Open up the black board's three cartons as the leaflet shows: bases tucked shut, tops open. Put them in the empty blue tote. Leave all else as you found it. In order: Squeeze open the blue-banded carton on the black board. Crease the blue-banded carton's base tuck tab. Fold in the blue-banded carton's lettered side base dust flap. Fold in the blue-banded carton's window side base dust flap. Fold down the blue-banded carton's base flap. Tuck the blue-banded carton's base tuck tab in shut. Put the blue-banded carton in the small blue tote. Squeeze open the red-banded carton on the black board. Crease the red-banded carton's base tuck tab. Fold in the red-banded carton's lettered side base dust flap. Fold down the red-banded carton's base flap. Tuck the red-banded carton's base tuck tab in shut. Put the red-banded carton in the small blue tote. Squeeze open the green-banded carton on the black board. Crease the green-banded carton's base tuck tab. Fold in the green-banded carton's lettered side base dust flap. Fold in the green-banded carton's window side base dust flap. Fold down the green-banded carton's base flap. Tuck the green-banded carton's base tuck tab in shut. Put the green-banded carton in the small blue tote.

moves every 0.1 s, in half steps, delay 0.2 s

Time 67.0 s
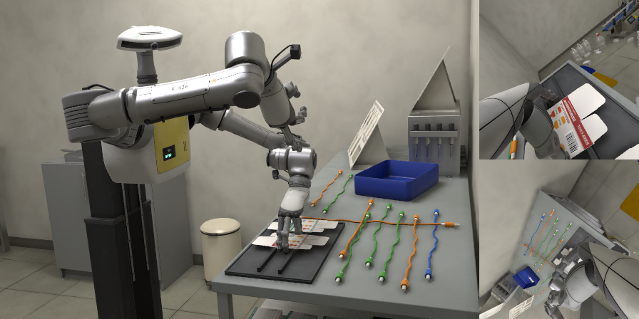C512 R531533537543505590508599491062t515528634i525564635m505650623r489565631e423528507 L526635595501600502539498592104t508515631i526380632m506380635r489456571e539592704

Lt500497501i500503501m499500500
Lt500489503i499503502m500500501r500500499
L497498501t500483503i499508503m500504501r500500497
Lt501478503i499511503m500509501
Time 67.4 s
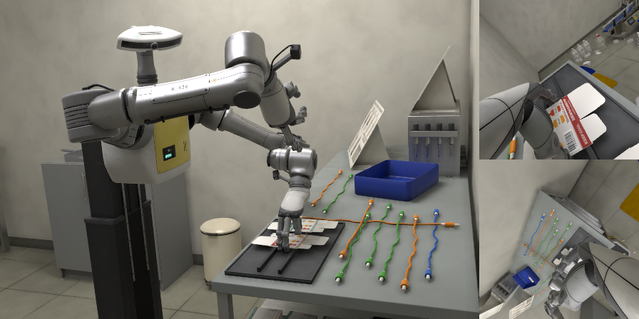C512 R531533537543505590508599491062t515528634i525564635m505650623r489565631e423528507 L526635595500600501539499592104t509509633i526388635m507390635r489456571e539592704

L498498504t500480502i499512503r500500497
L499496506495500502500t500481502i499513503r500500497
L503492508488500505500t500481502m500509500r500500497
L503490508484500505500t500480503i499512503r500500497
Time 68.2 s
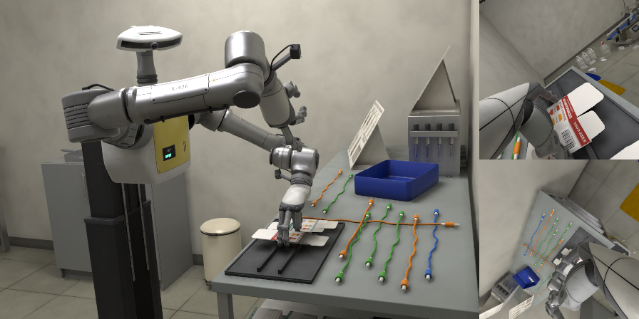C512 R531533537543505590508599491062t515528634i525564635m505650623r489565631e423528507 L527632596495599489539512591097t510504634i526390636m507393636r489456563e538595710

L502494513479500509500t498488500i500511501m500504500r500499498
L503492515479500509500t497495499i500509500m500504500r499498499
L505492516479500509500t496494498i500507499m500505499
L503494515480500508500t499491499m500506500
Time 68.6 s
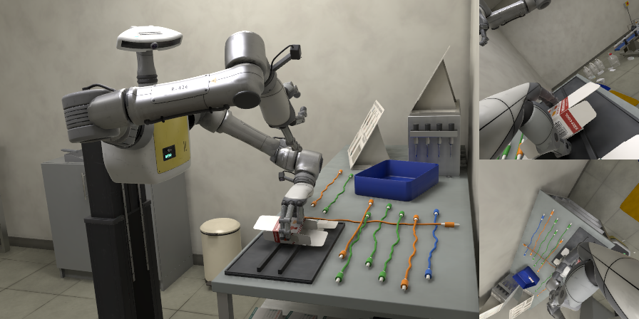C512 R531533537543505590508599491062t515528634i525564635m505650623r489565631e423528507 L527631597489596474537529588071t512488636i525403637m507400636r489454560e535599717

L504496514483500507500t500489498i500505499m500507499
L503496511486500506500t500491499i500507499m500508500
L502500510490500506500t499495499
L503500508t499498500i500505500m500503500
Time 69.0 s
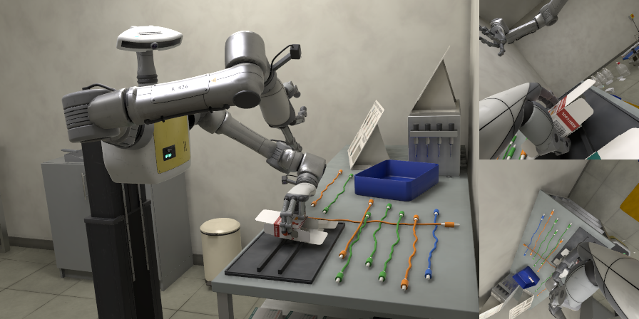C512 R531533537543505590508599491062t515528634i525564635m505650623r489565631e423528507 L528629599484590461535543583060t513483634i525406636m507406635r488453560e532603724

L501500507t499499500i500503500m500501500r501501501
Lt499500500i500501500r501502503
Lt499500500m500499500r500502504
Lt499500500r500501504
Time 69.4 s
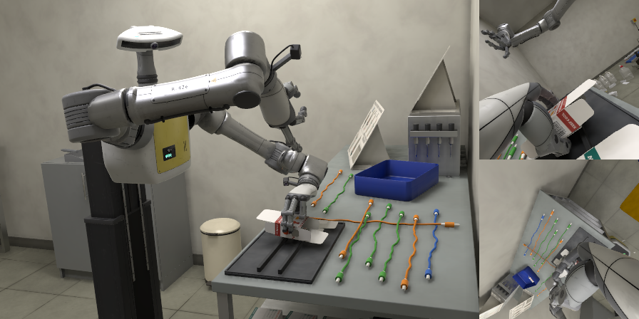C512 R531533537543505590508599491062t515528634i525564635m505650623r489565631e423528507 L529630601482589458534546582061t513485634i526409636m507408635r489454561e530604727

Lt499500500r500501504
Lt499500500i500501500r500500502
L499496502501498498500i501500500r500500499
L498496499505498496500i500499500
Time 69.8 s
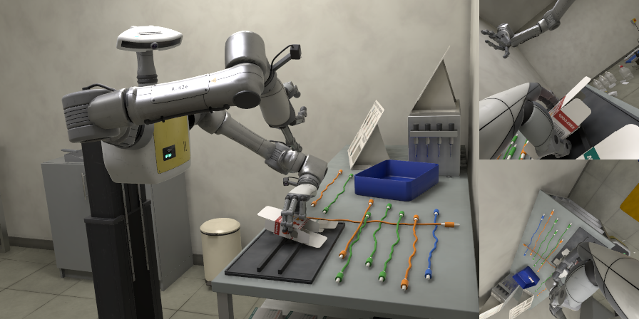C512 R531533537543505590508599491062t515528634i525564635m505650623r489565631e423528507 L529630601482589458534546582063t512487634i526409636m507407635r489455566e530604727

L496498495515500492500m500499500r500500498
L495500493526500489500t500501500i499499500
L495502493530500486500i500498500m500498500
L495502493533500485500t499504500i500496500m500496500
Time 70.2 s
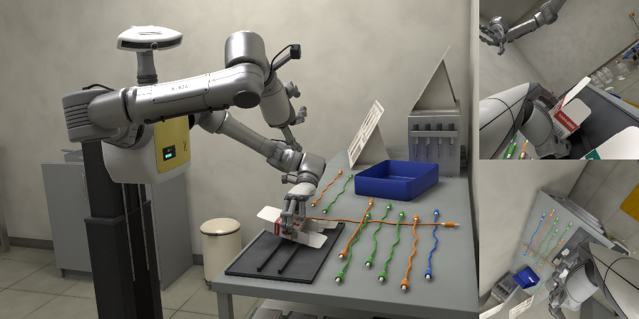C512 R531533537543505590508599491062t515528634i525564635m505650623r489565631e423528507 L528630600486593465536538586064t512487634i526408636m507406635r489455564e532602725

L495502493533500485500t499509500i500494500m500494500r500500502
L496502495533500485500t499509499m500496500r500502504
L496502498521500491500t499505500m500499500r500501506
Lt500501500i500500499r500501505
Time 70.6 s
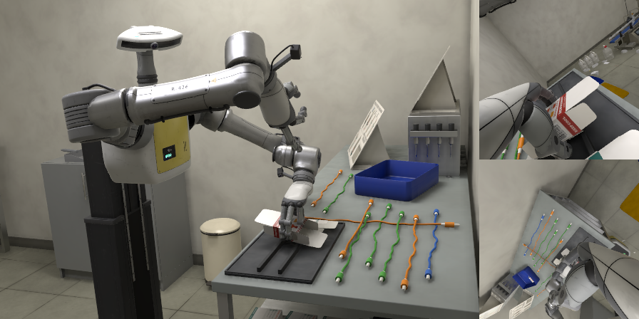C512 R531533537543505590508599491062t515528634i525564635m505650623r489565631e423528507 L528631599495599489538512592076t511494634i525402636m507401635r489455564e538595715

Li500501500
Lr500500502
hold
L499498502t500501500
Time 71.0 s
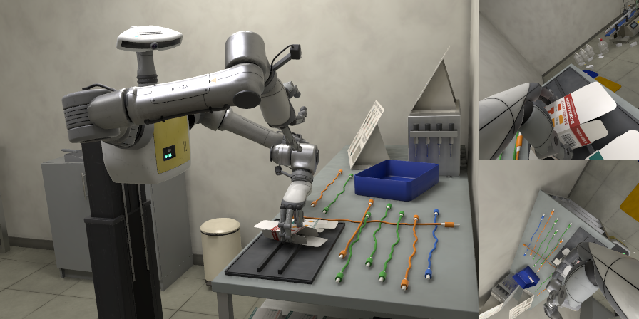C512 R531533537543505590508599491062t515528634i525564635m505650623r489565631e423528507 L528632599498600495538505592079t511497634i525402635m507401635r489457570e539592711

Lt500496500i500502500m500502500
L498498504500506500500t500491500i500505500m499505499r500500497
L497498505498514499500t500488500i500506500m499506499
L495498506498522499500t500493500i500503500m500503500r500500497
